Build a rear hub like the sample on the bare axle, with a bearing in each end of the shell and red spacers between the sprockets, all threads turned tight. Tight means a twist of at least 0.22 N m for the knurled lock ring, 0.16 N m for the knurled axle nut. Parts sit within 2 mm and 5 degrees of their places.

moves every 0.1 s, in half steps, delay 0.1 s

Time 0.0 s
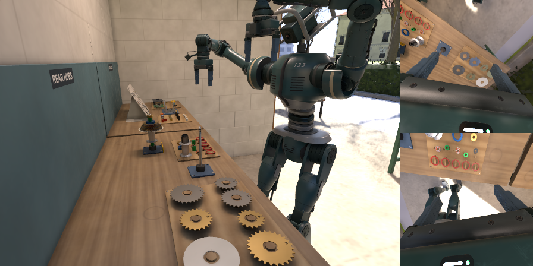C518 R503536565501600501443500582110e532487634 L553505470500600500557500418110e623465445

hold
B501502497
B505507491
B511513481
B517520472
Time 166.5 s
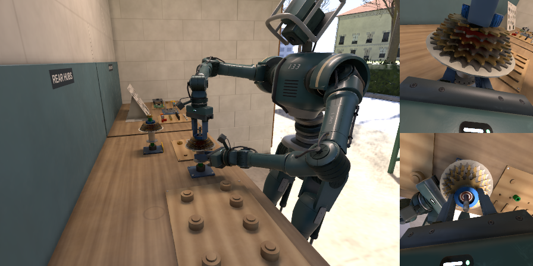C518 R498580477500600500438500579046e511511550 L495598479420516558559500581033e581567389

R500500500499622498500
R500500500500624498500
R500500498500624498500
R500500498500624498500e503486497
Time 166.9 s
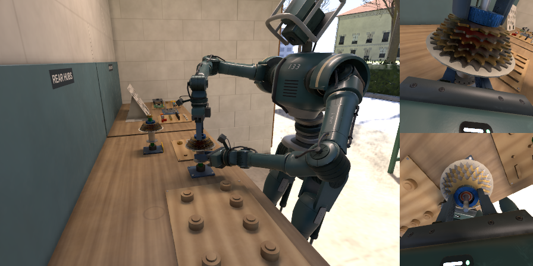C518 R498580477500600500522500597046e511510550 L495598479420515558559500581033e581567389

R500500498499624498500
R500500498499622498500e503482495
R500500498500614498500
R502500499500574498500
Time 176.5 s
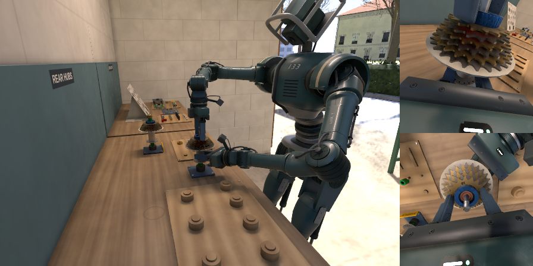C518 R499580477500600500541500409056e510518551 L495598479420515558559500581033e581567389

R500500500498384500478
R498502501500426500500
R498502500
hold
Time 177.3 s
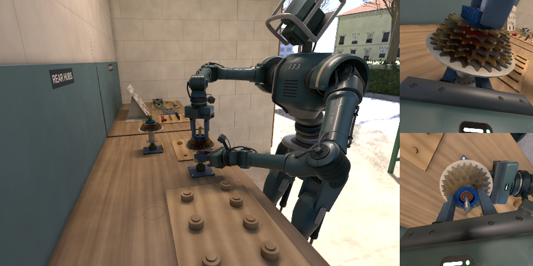C518 R499580477501600499587499452046e510518552 L495598479420515558559500581033e581567389

R498502500500622498500
R498502500500624498500e500492498
R498502500500624498500
R498502500502624499500
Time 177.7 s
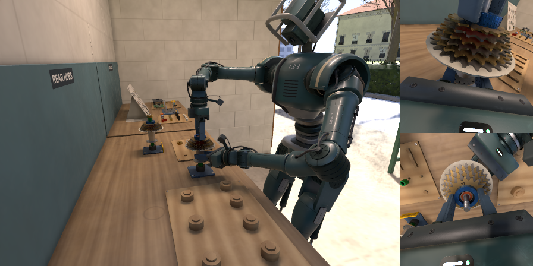C518 R499580477501600499520499402046e510517552 L495598479420516558559500581033e581567389

R498502501502624499500e500494498
R498502501502624499500
R500500502502624499500
R500500502500622498500e500490498
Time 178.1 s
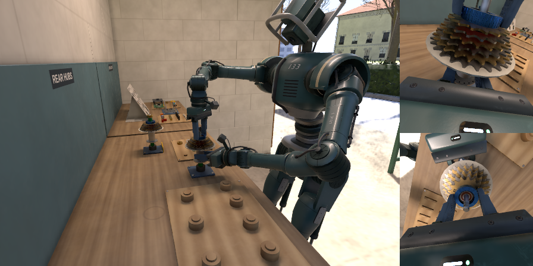C518 R499580477500600499436500423046e510516551 L495598479420516558559500581033e581567389

R500500502500622498500
R500500502501624496500
R500500502501624496500e501490496
R501500502501624496500
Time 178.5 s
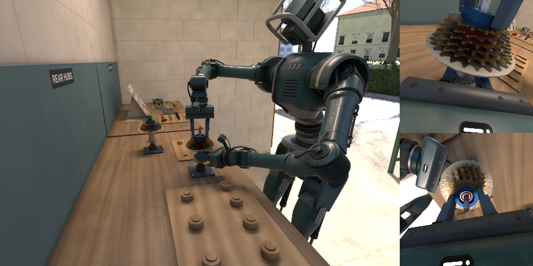C518 R498580477500600499400500501046e510515551 L495598479420516558559500581033e581567389

R502500500501624496500
R502500500501622496500e502490500
R502500500500622498500
R502500500500624498500
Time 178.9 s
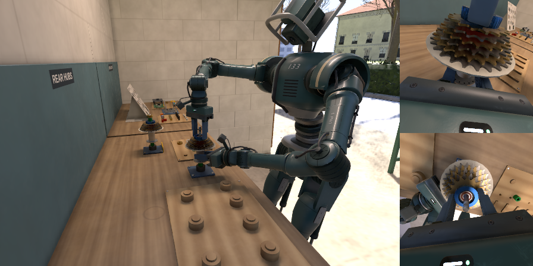C518 R498580477500600500430500572046e511512551 L495598479420515558559500581033e581567389

R502500500499624498500e502488500
R502500500499624498500
R502500499499622498500e502486499
R502500499499622498500
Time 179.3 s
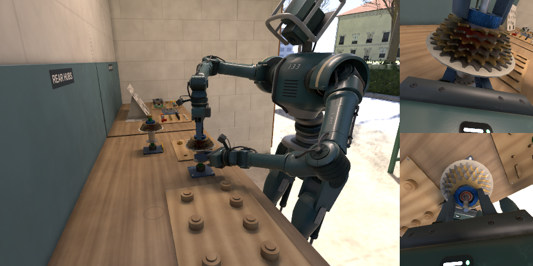C518 R498580477500600500523500597046e511510550 L495598479420515558559500581033e581567389

R500500498500624498500e503486495
R500500498500624498500
R502500499499616498500e503484497
R502500499499572498500
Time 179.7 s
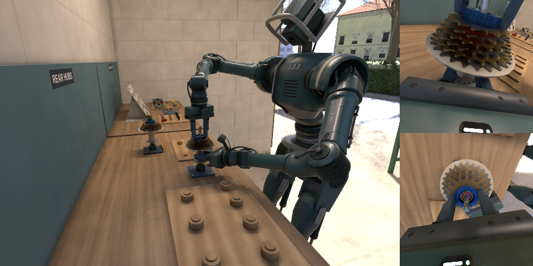C518 R498580477500600500590500543046e512507549 L495598479420515558559500581033e581567389

R500500498499528498500
hold
hold
R502500499500450498510
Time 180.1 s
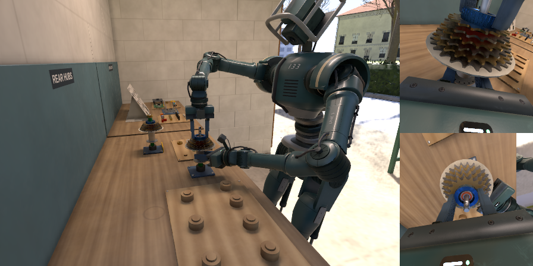C518 R498580478500600500599500512046e512506549 L495598479420515558559500581033e581567389

R502500499500400500500
R500500500500378500500e497514503
R498502501498378500500
R498500500498378500500
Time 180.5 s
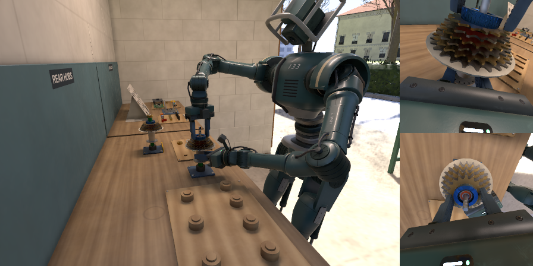C518 R499580477500600500577500563056e511508550 L495598479420515558559500581033e581567389

R500500502500376502500e499510506
R498500500500376502500
R498500500500376502500
R500502502500378502500e499506504
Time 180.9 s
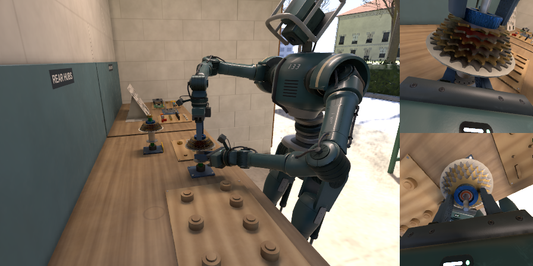C518 R499580477500600499499501600056e511511550 L495598479420515558559500581033e581567389

R500502502500378502500
R500500500500378502500
R498500500500376500500e499510498
R500500500500376502500
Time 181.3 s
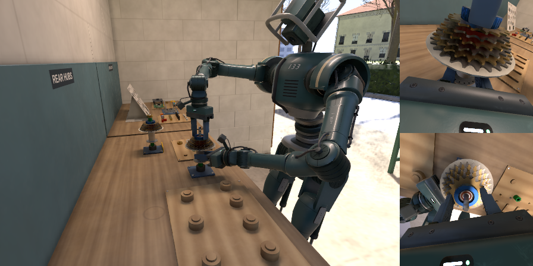C518 R499580477500600499422501563056e511513551 L495598479420515558559500581033e581567389

R500500500500376502500
R500502500500376502500e500506502
R498500500500376502500
R500500500500378502500
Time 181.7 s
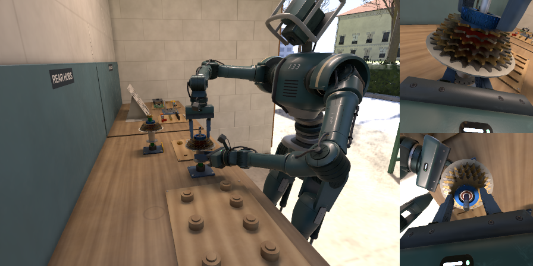C518 R499580477501600499402500478056e510515551 L495598479420515558559500581033e581567389

R500500500500378502500e500506502
R500502500500376502500
R498500500500376502500
R500500500500376502500e500506502
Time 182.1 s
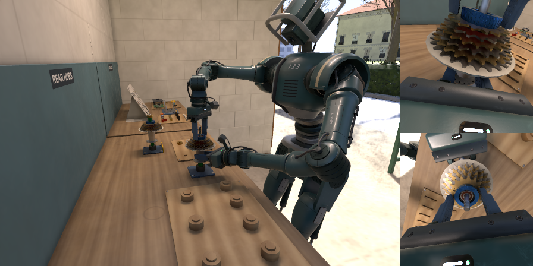C518 R499580477500600499455500411056e510516552 L495598479420515558559500581033e581567389

R500500500500376502500
R500500500500376502500e500500500
R498502500500378500500
R498500500500378502500
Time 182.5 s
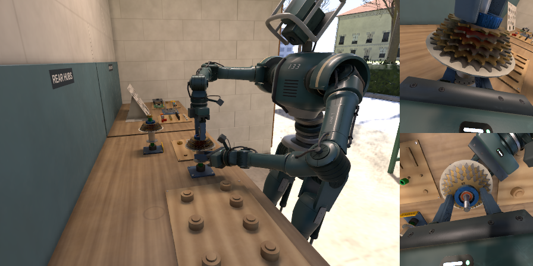C518 R499580477500600499542499409056e510518552 L495598479420515558559500581033e581567389

R500500500500384502478e500500500
R500500500500426500500
R500500500500472500500
hold
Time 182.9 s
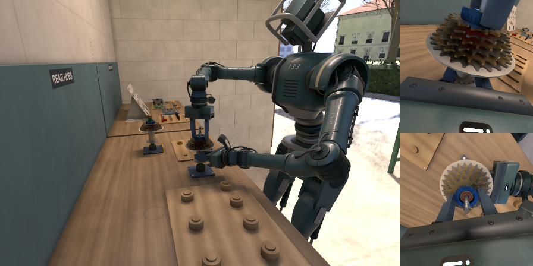C518 R498580477500600500593499462047e510518552 L495598479420515558559500581033e581567389

R500502500500508500500
R500502500500550500500
R500502500500594498500
R498502500500618498500e500494498
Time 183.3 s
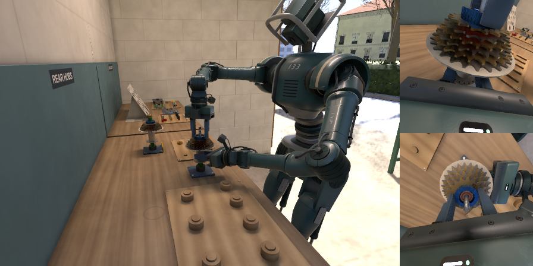C518 R499580477500600500588500452046e510518552 L495598479420515558559500581033e581567389

R498502500500622498500
R500500500500624498500
R498500500500624498500e500498500
R498500500500624498500
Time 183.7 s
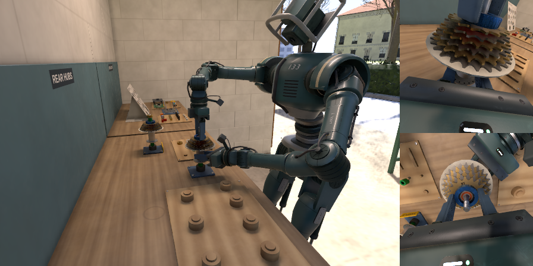C518 R499580477500600500520500402046e510517551 L495598479420516558559500581033e581567389

R498500500500624498500e500492498
R500500502500624498500
R500500502500622498500e500488498
R500500502502622499500
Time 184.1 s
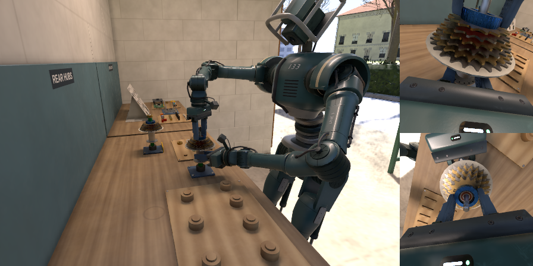C518 R499580477500600499436500423046e510516552 L495598479420516558559500581033e581567389

R500500502503624497500
R500500502501624496500e501490496
R500500502501624496500
R501500502501624496500
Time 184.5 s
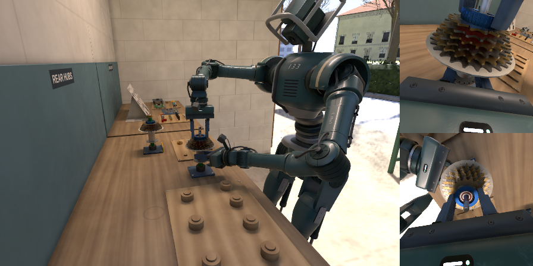C518 R498580477500600499400500501046e511514551 L495598479420516558559500581033e581567389

R501500502501624496500e501490496
R501500502501624496500
R502500500499620496500
R502500500499592498500
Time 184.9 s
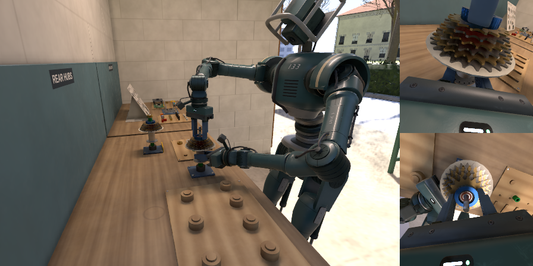C518 R498580477500600500438500578046e511512551 L495598479420515558559500581033e581567389

R502500500499562498500e501492502
R500500500500484500500 L500500500500500500500
hold
hold
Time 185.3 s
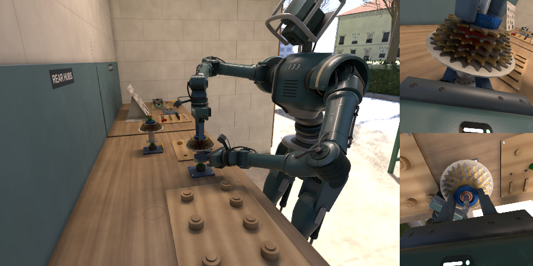C518 R498580477500600500470500595046e511511550 L495598479420515559559500580033e581567389

hold
hold
R498500500500522500500
R498500500500544500500
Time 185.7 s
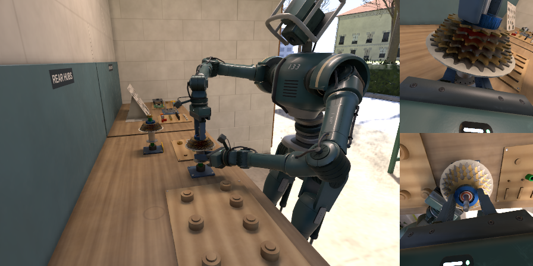C518 R498580477500600500463500593046e511512550 L495598479420515559559500581033e581567389

R500500500500556500500
R500500500500558500500
R500500500500558500500
R500500500500554500500
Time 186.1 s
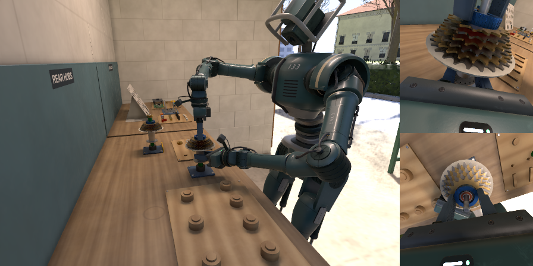C518 R498580477500600500499500600046e511512550 L495598479421515560561500580033e582567389

R500500500500536500500
hold
hold
R498500500500504500510 L500500500500496500514
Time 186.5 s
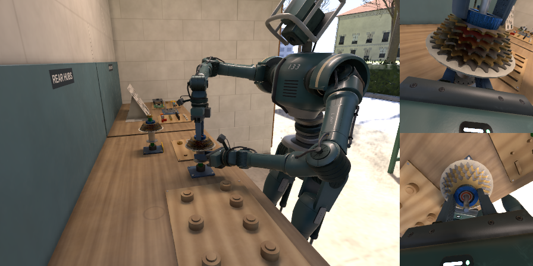C518 R498580477500600500518500598046e511512550 L495598480421516560560500580033e581567389

hold
hold
hold
R502496500 L501500496
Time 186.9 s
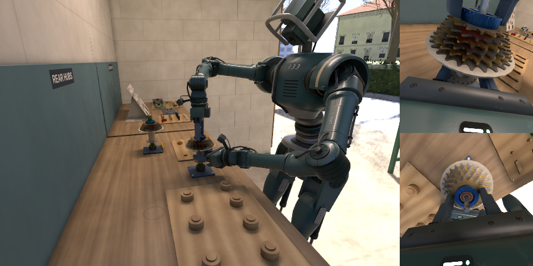C518 R498580477500600500520500598056e511512550 L495598480420516559559500581047e581567389

R502480500e503482505 L513498489
R500456500 L531494477
R500426500 L553490462
R502408500 L570486449
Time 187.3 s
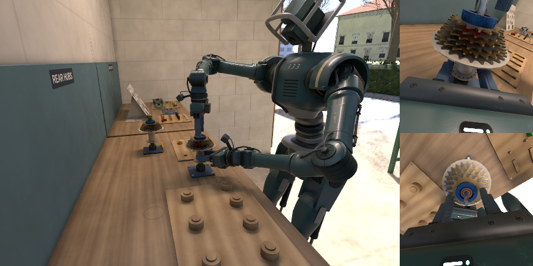C518 R498574477500600500520500598056e511509550 L499597476420516558559500581047e584566387

R500418506498494500500 L578484443
R499442514500486500478 L579484441
R494470533500466500500e505484530 L573486446
R491488551500446500500 L565486452
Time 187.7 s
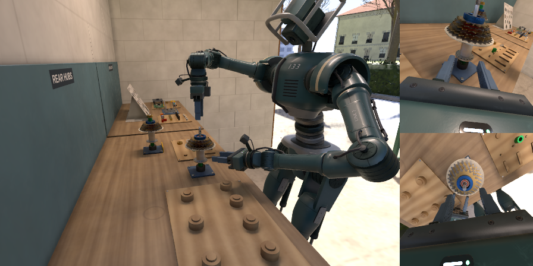C518 R498558479500600500513500599049e513502553 L515594464420516558559500581047e600561377

R491502568500432500500 L547490466
R490508574500426500500 L530494481
R489520576501424502500 L513496491
R490534574501424502500e510522568
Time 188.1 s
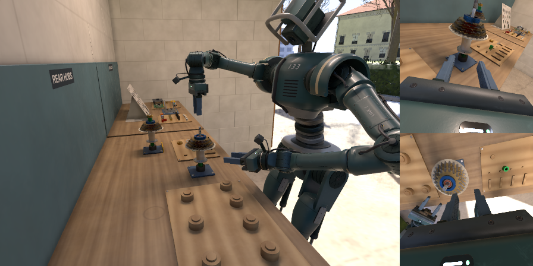C518 R496559494500600499464500593034e513503565 L525593458420516558559500581047e612555372

R490552572500424500500e511530565
R489570569500426500500e512538561
R489584567502432500500
R490588564502434500500
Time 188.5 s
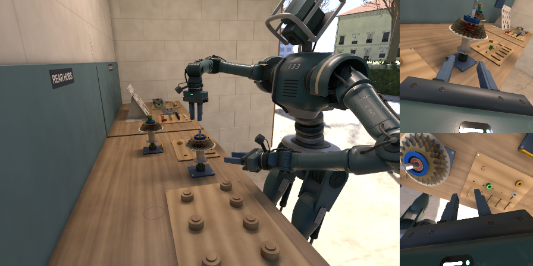C518 R494571508500600499421500561034e515510579 L525592458420516558559500581047e613554372

R491592562502436500500
R491590562500436500500
R491590562500436500500e520534542
R491588560500438502500e520528536
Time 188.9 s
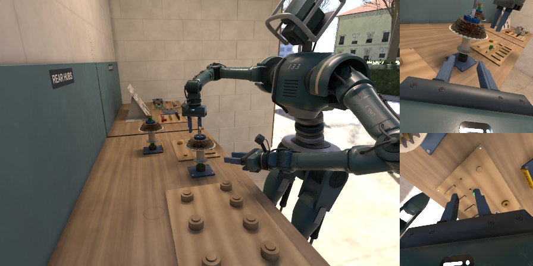C518 R492590521501600500402501519034e519520589 L525593458420516558559500581047e613554372

R493580554501444502500
R495566546502454500500
R496546532500468500500
R495528519500480500500
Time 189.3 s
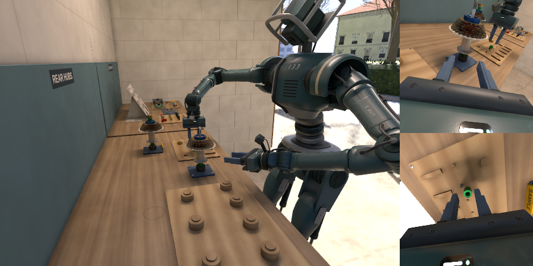C518 R490606532500600500402500482034e522525595 L525592458420516558559500581047e613554372

R498512508500490500500
hold
hold
R500514500
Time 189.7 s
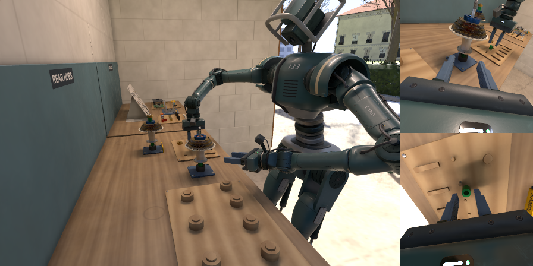C518 R490608534500600500403500475034e523527596 L525592458420516558559500581047e613554372

R500528502
R501534502501500502500
R500528500
R500518498500500500500
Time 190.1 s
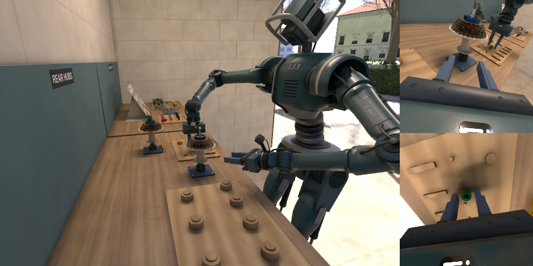C518 R490613534499600500403499476034e523529596 L525593458420516558559500581047e613554372

R500508500
R500502500
hold
R500500500500500500466
hold
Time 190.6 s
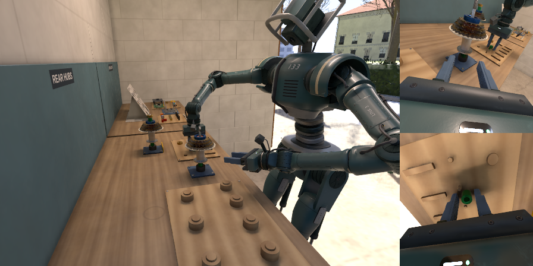C518 R490615534500600500403500476034e522530595 L525592458420516558559500581047e613554372

hold
hold
hold
hold
R500480500
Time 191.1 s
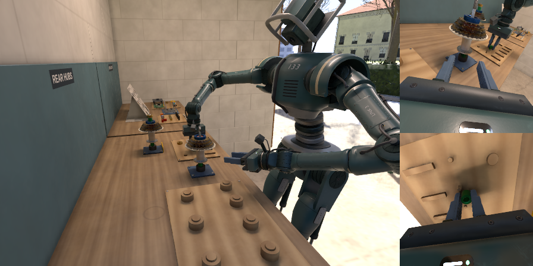C518 R490615534500600500403500476020e522530595 L525592458420516558559500581047e613554372

R501458496
R503432480500502500500
R506420460500506500500e489462487
R507420438500508500500
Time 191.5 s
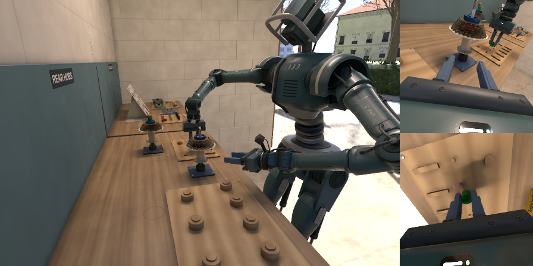C518 R490607532500600500403500476020e523527596 L525592458420516558559500581047e612554372

R511432422500510500500
R513438415500510498500
R513438413500512500500
R513438413498512500500
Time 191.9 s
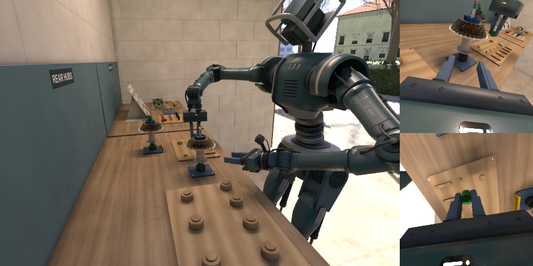C518 R492592518500600500401500483020e517521587 L525593458420516558559500581047e613554372

R513438415498512500500e478466431
R511438414500510500500
R511438414500510500500
R513438415500512500500
